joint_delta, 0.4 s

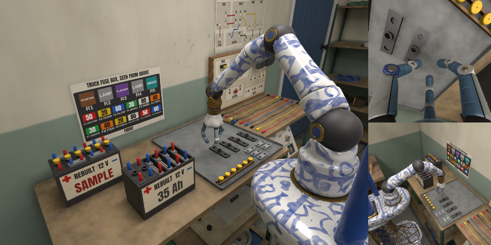R joints 28 50 29 96 -33 42 -74, 550 -67 93, 0 1 -100, -1 100 1, 38, tips 0 -27 146, 23 13 146, -23 13 147. Torso joints 592. Base. Camera -104 615 666, 71 -55 -45, -63 -77 -4

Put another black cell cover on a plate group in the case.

R533560477457480478453499t500500500i500500500m501499500 B500500500
